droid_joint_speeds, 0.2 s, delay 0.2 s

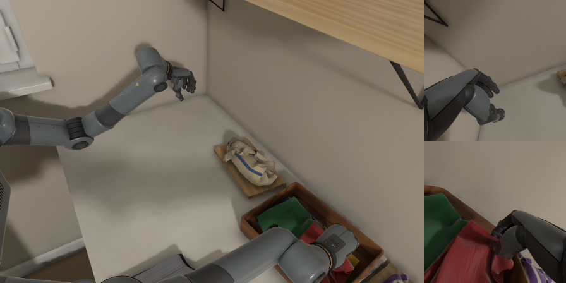R joints 71 43 -74 43 91 -14 0, 869 -293 64, 45 11 -89, 87 20 46, 0, tips 18 43 121, 25 59 124, 6 59 124, -13 54 121. L joints 41 28 -3 92 0 -92 37, 690 369 184, 18 10 -98, -83 -51 -21, 36, tips 17 -20 124, 26 -73 125, 6 -74 124, -15 -74 121. Torso joints 531. Camera 405 -538 740, 31 70 -64, 92 -38 3

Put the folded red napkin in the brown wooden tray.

[-0.09, -0.08, 0.16, -0.10, 0.12, 0.12, -0.30, 1.00, 0.000, 0.000, 0.000, 0.000, 0.000, 0.000, 0.000, 0.000, 0.000, 0.000, 0.000, 0.000, 0.00, 0.00, 0.00, 0.00, 0.00, 0.00, 0.00, 0.62, 0.000, 0.000, 0.000, 0.000, 0.000, 0.000, 0.000, 0.000, 0.000, 0.000, 0.000, 0.000, 0.000]
